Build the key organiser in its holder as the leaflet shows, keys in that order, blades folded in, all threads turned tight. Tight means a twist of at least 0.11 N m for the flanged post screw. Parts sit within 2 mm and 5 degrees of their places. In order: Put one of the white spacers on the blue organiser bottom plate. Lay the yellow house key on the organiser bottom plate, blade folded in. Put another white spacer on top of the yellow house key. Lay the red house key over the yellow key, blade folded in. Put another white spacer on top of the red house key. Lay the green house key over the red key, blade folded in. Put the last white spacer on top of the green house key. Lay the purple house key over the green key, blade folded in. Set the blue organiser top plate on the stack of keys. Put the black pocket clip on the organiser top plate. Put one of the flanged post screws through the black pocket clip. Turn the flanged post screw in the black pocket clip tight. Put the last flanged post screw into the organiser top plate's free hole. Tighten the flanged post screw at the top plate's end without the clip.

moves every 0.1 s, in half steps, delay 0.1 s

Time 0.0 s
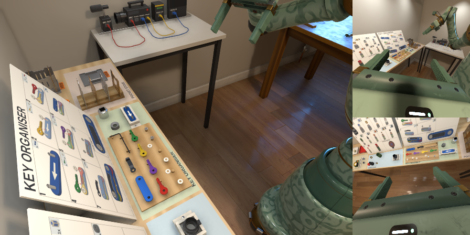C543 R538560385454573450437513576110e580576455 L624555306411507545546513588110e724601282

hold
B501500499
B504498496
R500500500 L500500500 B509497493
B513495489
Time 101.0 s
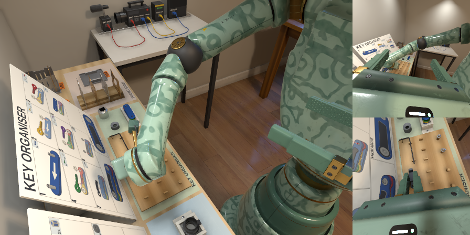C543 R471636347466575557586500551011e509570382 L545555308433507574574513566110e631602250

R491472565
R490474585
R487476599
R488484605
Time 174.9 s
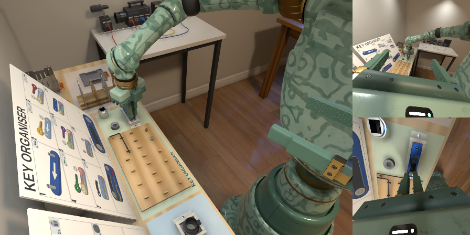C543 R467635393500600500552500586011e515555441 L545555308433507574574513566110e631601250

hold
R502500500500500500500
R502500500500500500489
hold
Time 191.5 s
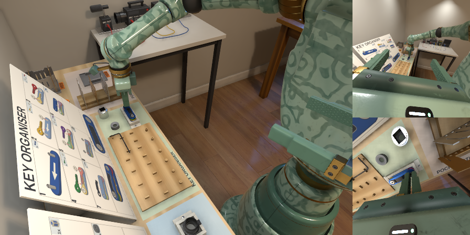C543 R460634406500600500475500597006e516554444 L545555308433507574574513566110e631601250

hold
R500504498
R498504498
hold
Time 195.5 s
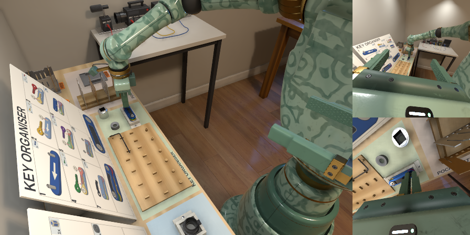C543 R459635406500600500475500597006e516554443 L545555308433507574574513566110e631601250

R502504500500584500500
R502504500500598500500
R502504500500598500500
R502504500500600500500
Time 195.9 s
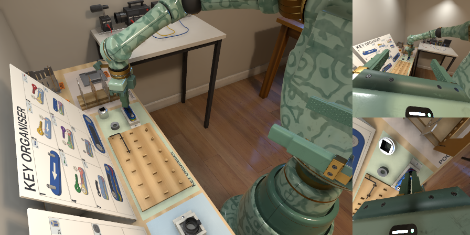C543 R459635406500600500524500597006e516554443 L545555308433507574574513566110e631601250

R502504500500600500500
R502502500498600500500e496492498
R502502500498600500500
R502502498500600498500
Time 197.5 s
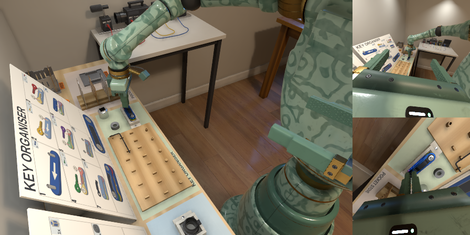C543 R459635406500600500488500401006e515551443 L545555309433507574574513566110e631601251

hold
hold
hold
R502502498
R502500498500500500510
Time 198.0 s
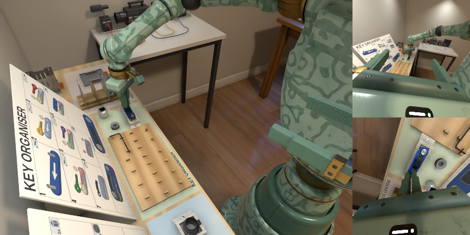C543 R459635406499600500464500407006e515551443 L545555308433507574574513566110e631601251

R502500498498500500504
R500498500500494498500
R500496500500456498500
R500496500500416500500
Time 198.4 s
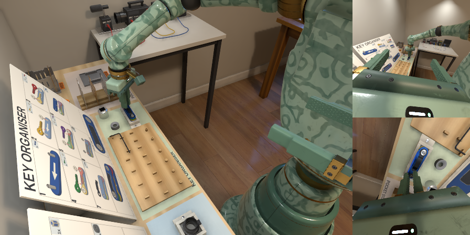C543 R459635406500600500465500406010e515551443 L545555308433507574574513566110e631601250

R500498502500400500500
R500496500500396500500e498496500
R502498500500396500500
R502498500500396500500
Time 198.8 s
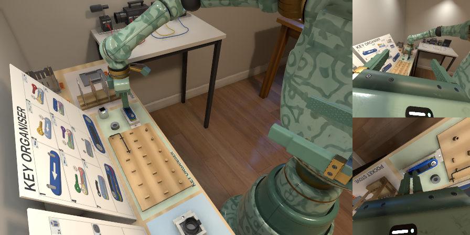C543 R459634406500600500534500406009e515551443 L545555309433507574574513566110e631601250

R500498500500396500500
R500500500500396500500
R500500500502396500500
R502500502502396500500
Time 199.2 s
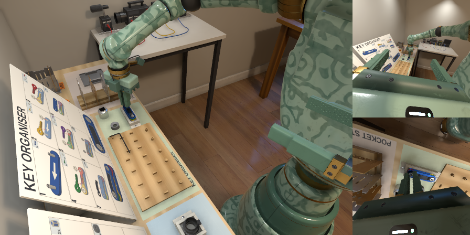C543 R459634406500600499591499458009e515552443 L545555308433507574574513566110e631602250

R502498500500396500500
R500498500500396500500
R500500500500394500500e500498500
R500500500500394500500
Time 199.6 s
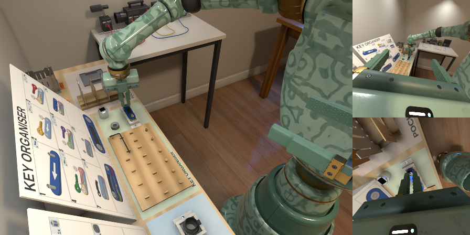C543 R459634406501600500594499535009e516553443 L545555308433507574574513566110e631602250

R500498502500396500500
R502500502500398500500
R500500500500396500500
R500498500500396500500
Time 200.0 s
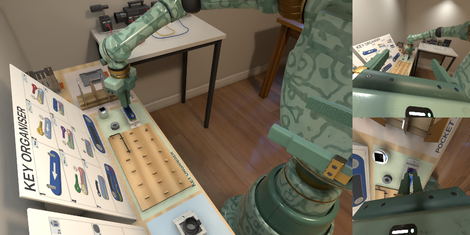C543 R459634406500600500540500592009e516553443 L545555308433507574574513566110e631602250

R500500500500396500500
R500500502500396500500
R500500500500396500500e500498500
R500500500500402500500
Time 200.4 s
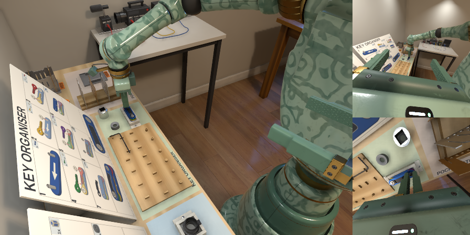C543 R459634406500600500463500593009e516555443 L545555308433507574574513566110e631602250

R502498500500440500500
R502500500500480500500
hold
R500498500500500500497
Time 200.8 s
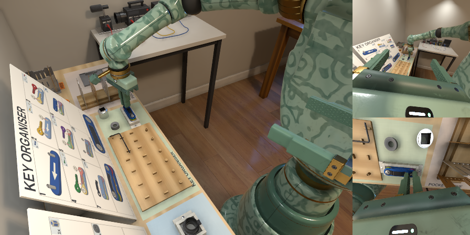C543 R459634406500600500425500566009e516554444 L545555308433507574574513566110e631602250

hold
R502498500500508500500
R502500500500546500500
R500500500500588500500
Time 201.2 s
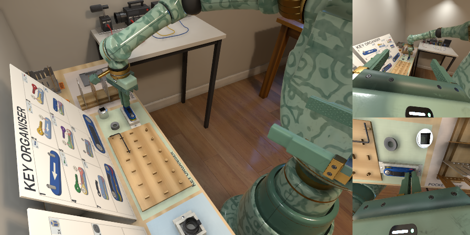C543 R459634406500600500426500568005e516554444 L545555308433507574574513566110e631602250

R500500500500606500500
R502498500500608502500
R502498500500608502500
R500500500498608500500
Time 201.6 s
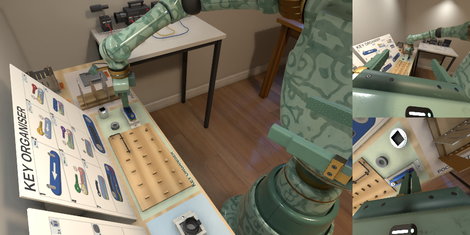C543 R459635406500600501490500600005e516554443 L545555308433507574574513566110e631602250

R500500500500610500500e496492496
R500500500500610500500
R502498500500608500500
R502498500500608500500
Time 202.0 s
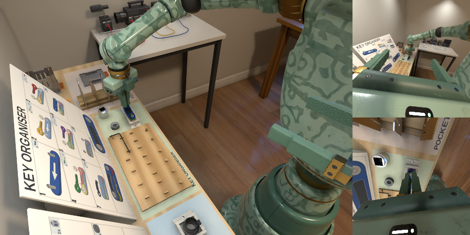C543 R459635406500600500567500574005e516553443 L545555308433507574574513566110e631601250

R500500500500608500500
R500500500500608500500
R502500500500610500500
R502500500500608500500e498490500
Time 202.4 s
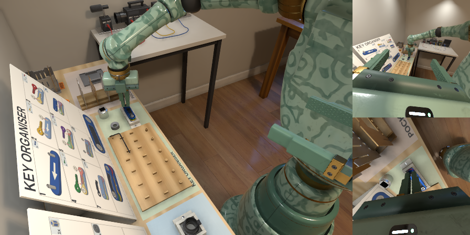C543 R459635406500600500600500502005e515553443 L545555308433507574574513566110e631601250

R502500500500608500500
R502500500498608500500
R502500500498608500500
R502500498500608500500
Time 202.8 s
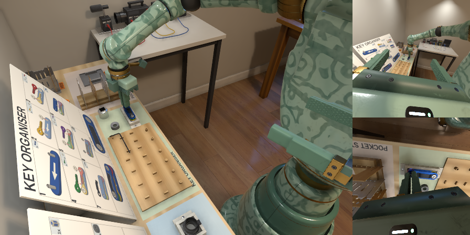C543 R459635406500600500569500427005e515551443 L545555308433507574574513566110e631602250

R502500498500608500500
R502500498498610500500
R502500498498610500500
R502500498498608500500e496492496
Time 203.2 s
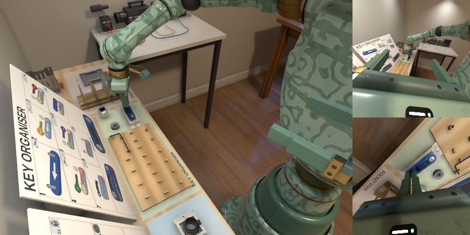C543 R459635406500600500493500400005e515551443 L545555308433507574574513566110e631602250

R502500498498608500500
R502500498498608500500
R502500498500608500500
R502500498500610500500
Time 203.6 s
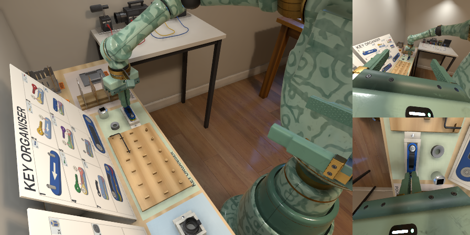C543 R459635406500600500422500437005e515550443 L545555309433507574574513566110e631601251

R502500498498608500500
R502500498498600500500
R502500498498562500500
R502500498500522500500
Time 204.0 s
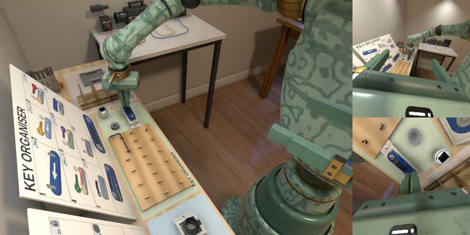C543 R459635406500600500401500512005e514549443 L545555309433507574574513566110e631601251

hold
hold
R502500498498500500510
R502500498498500500505
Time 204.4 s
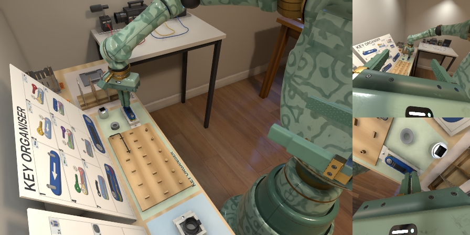C543 R459635406500600501403500522005e514549443 L545555308433507574574513566110e631601251

R502500498500498500500
hold
R500498500500492500500
R500498500500454500500
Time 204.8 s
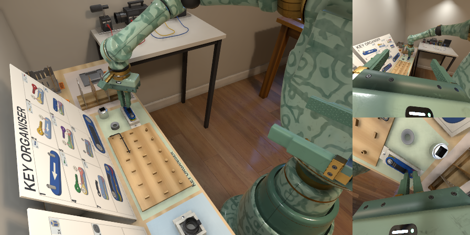C543 R459635406500600500402500522010e514549443 L545555308433507574574513566110e631601251

R500498500500412500500e498496500
R500498500500394500500
R500498500500390500500
R502498502502390500500
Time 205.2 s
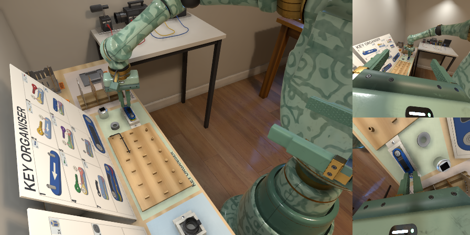C543 R459635406500600500405499468010e514549443 L545555308433507574574513566110e631602250

R500498502502390500500
R500500500500390500500
R500500500500392498500
R502498500500390500500
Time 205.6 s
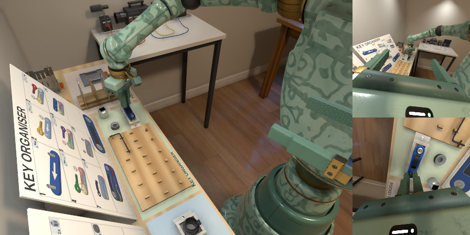C543 R459635406500600500460500408010e515551443 L545555308433507574574513566110e631602250

R500498500500390500500
R500500500502392500500e500498498
R502500500502390500500
R500498500500390500500
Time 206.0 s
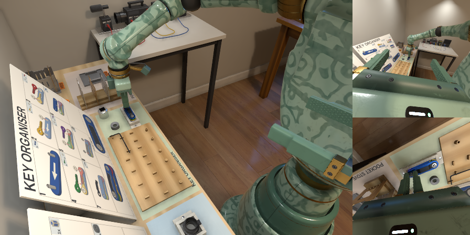C543 R459635406500600500541500409010e515551443 L545555308433507574574513566110e631602250

R500500502500392500500
R500500500500392500500
R502500500502390500500
R500498500502390500500
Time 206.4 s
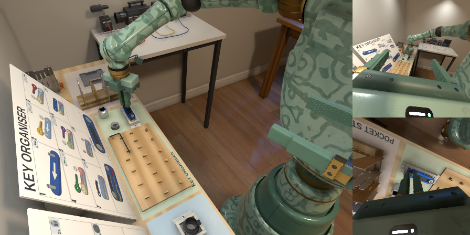C543 R459635406500600500595500469010e515552443 L545555308433507574574513566110e631601250

R500498500500392500500
R500498502500392500500e500498500
R500498502500390500500
R500498500500390500500
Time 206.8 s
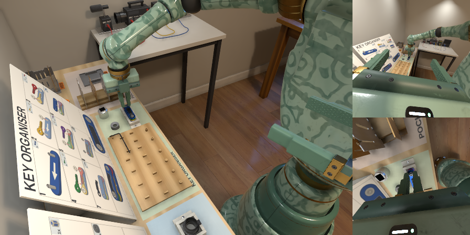C543 R459635406500600500587500549010e516553443 L545555308433507574574513566110e631601250

R502500500500390500500
R502500500500390500500
R500500502500392500500
R500500500500392500500
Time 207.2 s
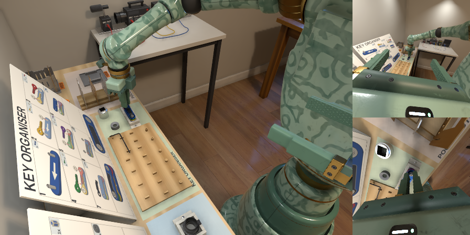C543 R459634406500600500522500598010e516554443 L545555308433507574574513566110e631601251

R500500500500398500500e500498502
R500500500500436500500
R500498500500478500500
hold
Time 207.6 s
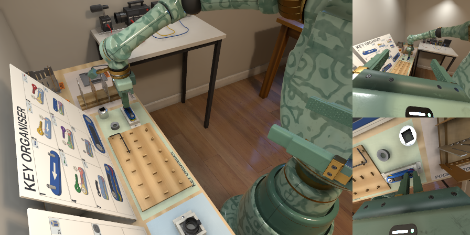C543 R459635406500600500455500590010e516554443 L545555308433507574574513566110e631602250

R502500502500500500496
hold
hold
hold
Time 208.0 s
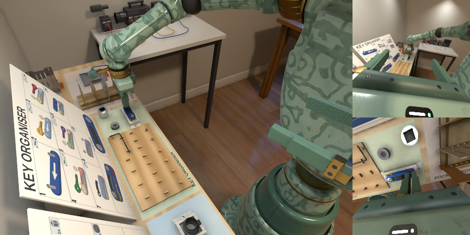C543 R459635406500600500454500589006e516554443 L545555308433507574574513566110e631602250

R502500500500508500497
R502500500500546500500
R502500500500588500500
R502500500500606500507
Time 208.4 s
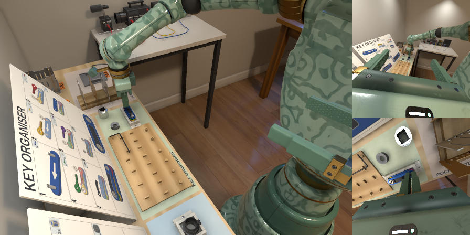C543 R459635406500600500477500597005e516554444 L545555308433507574574513566110e631602250

R500500500500608500500
R500500500500610500500
R502500500500610500500
R502500500500610500500e498492498
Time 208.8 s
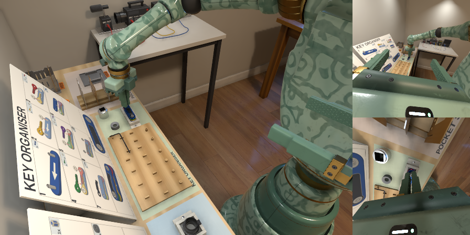C543 R459635406500600500556500583005e516554443 L545555308433507574574513566110e631602250

R502500500500610500500
R502500500500608500500
R502500500500608500500
R500500500500610500500
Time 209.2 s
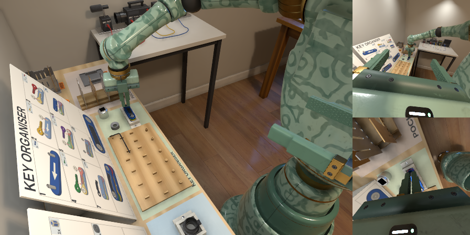C543 R459635406500600500599500515005e516553443 L545555308433507574574513566110e631601251

R500500500500610500500
R502500500500610500500
R502500500498608500500e496490500
R502500498498608500500
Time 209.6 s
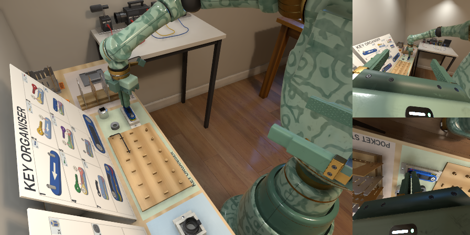C543 R459635406500600500577500436005e515552443 L545555308433507574574513566110e631601251

R502500498500610500500
R502500498500610500500
R502500498498608500500
R502500498498608500500
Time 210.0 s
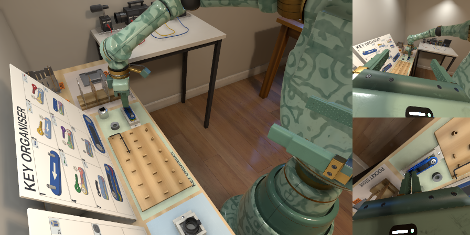C543 R459635406500600500505500400005e515551443 L545555309433507574574513566110e631602250

R502500498498608500500
R502500498498610500500
R502500498498610500500e496492496
R502500498498610500500
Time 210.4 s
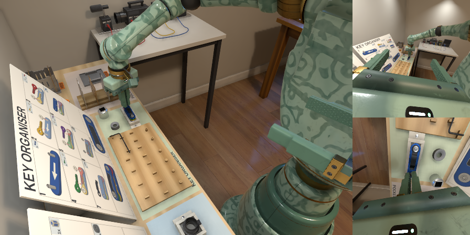C543 R459635406500600500430500429005e515551443 L545555309433507574574513566110e631602250

R502500498500610500500
R502502498500608500500
R502502498498600500500
R502500498498564500500
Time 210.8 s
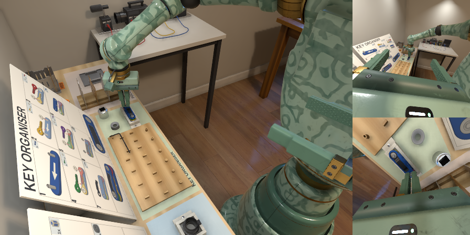C543 R459635406500600500400500503005e514549442 L545555308433507574574513566110e631601251

R502500498500522500500
hold
hold
R502500498500498500510
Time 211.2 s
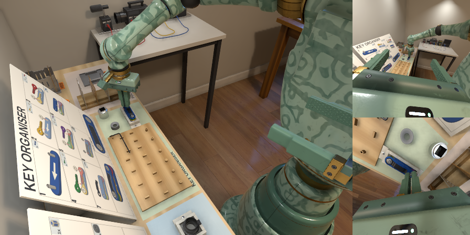C543 R459635406500600500403500522005e514549443 L545555308433507574574513566110e631601251

R502500498500498500505
R500500498
hold
R500498500500492500500
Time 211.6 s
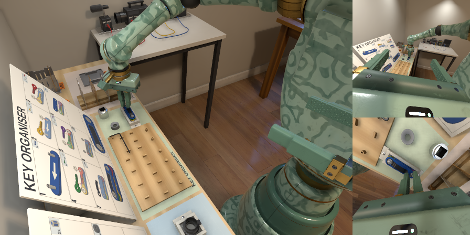C543 R459635406500600500402500522010e514549442 L545555308433507574574513566110e631601251

R500498500500454500500
R500498502500414500500
R502498502500394500500
R502498500500390498500
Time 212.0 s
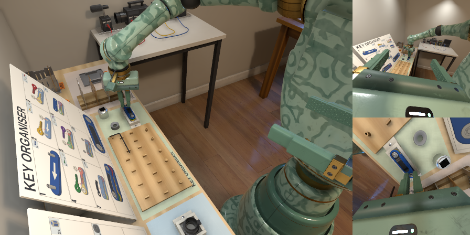C543 R459635406499600500402499478010e514550443 L545555308433507574574513566110e631601250

R500498500500390498500e498498498
R500500500500392500500
R500498500500392500500
R502500502502390500500
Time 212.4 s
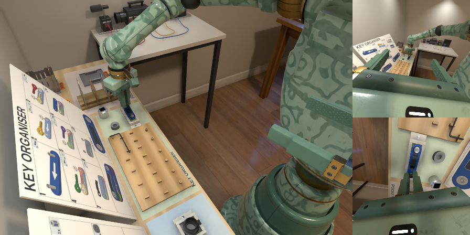C543 R459635406500600500451500413010e515550443 L545555308433507574574513566110e631601250

R500498500500390500500
R500498500500390500500
R500500500500390500500
R502500500500392500500
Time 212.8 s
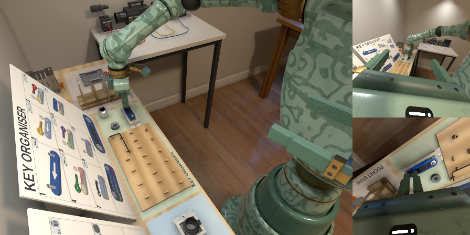C543 R459635406500600500532500405010e515551443 L545555308433507574574513566110e631601250

R502498500500390500500e500500500
R502500502502390500500
R500500500502390500500
R500500500500392500500
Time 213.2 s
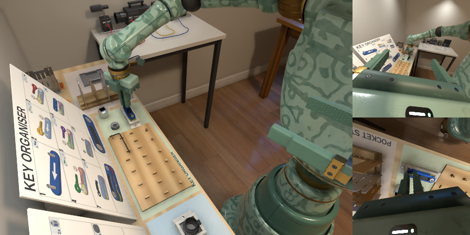C543 R459635406500600500591500459010e515552443 L545555308433507574574513566110e631601250

R500498500500392500500
R500498502500390500500
R500498500500390500500e500498500
R500500500500392500500
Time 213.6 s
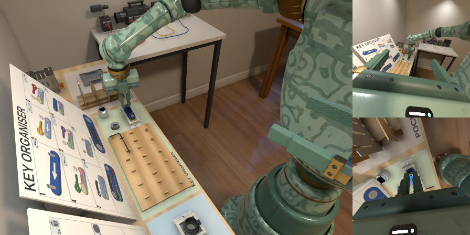C543 R459635406501600500591499541010e516553443 L545555308433507574574513566110e631601250

R500500502500392500500
R502500502500390500500
R500498500500390502500
R500500500500390502500
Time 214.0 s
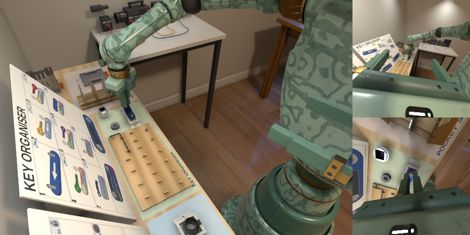C543 R459635406501600500532500595010e516554443 L545555308433507574574513566110e631601250

R500500500500392500500
R500500500500400500500
R500498500500438500500e498496500
R502498500500478500500
